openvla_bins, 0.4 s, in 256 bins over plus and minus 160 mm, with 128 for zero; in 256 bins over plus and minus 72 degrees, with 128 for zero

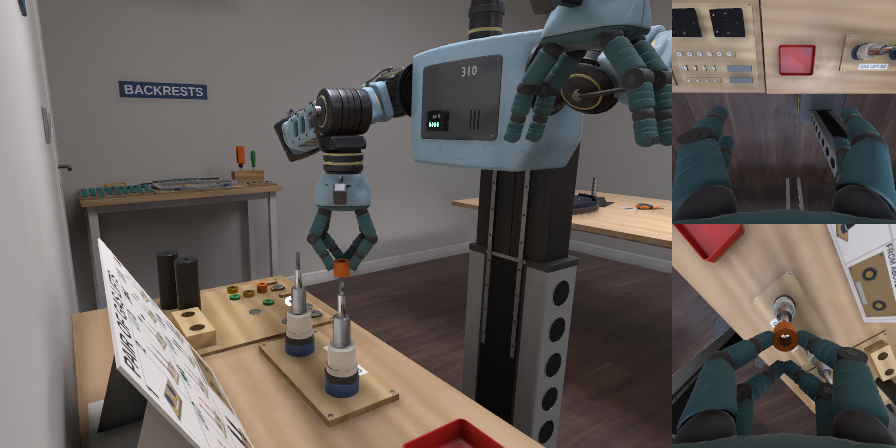R 11 53 693, 0 98 21, -100 -1 6, 18, tips 19 -16 130, 19 19 131, -19 5 130, -19 -5 130. L 242 -92 438, 1 98 21, -51 -18 84, 112, tips 19 66 131, 19 -66 131, -19 -66 131, -19 66 131. Base. Camera 416, 0 -98 -21

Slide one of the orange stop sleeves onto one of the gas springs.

128 147 132 128 128 128 8 128 128 128 128 128 128 128 128 128 128 128 128 128 128 128 128 128 128 255 128 128 128 128 128 128 128 128 128 128 128 128 128 128 128
